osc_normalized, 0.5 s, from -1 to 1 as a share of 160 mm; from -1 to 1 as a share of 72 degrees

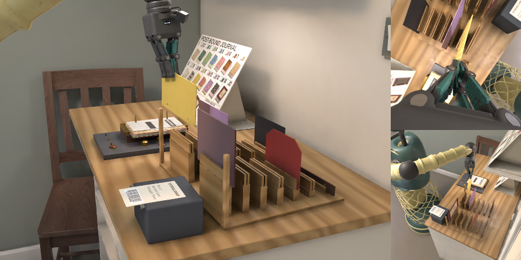R 643 141 245, 13 -16 -98, -91 -41 -5, 1. Base. Camera 505 -993 463, 17 93 -31, 98 -18 0

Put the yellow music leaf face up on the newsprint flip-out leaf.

[-0.206, 0.332, -0.107, 0.238, -0.053, 0.267, 1.00, 0.000, 0.000, 0.000]
